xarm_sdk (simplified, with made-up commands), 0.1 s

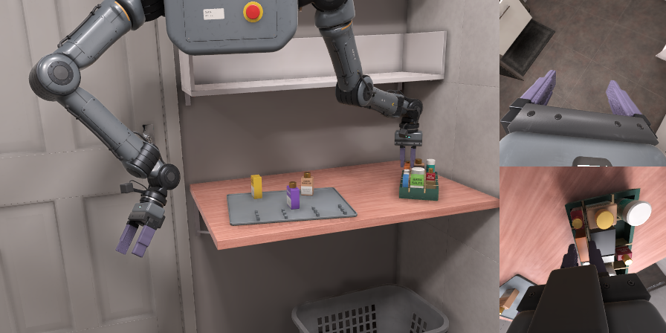R 449 -578 88, 0 0 -100, -29 -96 0, 24. L -204 271 53, -59 33 -74, 70 67 -26, 94. Base. Camera -1241 -125 536, 96 8 -25, 7 -100 -4
right.set_servo_cartesian([449.2, -578.4, 87.5, -179.9, -0.2, -16.8])
right.set_gripper_position(218)
left.set_servo_cartesian([-204.1, 270.7, 53.0, -160.9, -38.7, 121.5])
left.set_gripper_position(850)
base.move(0.0, 0.0, 0.0)

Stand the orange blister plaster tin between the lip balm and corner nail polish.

right.set_servo_cartesian([449.2, -578.4, 88.5, -179.9, -0.2, -16.8])
right.set_gripper_position(300)
base.move(0.0, -0.1, 0.0)
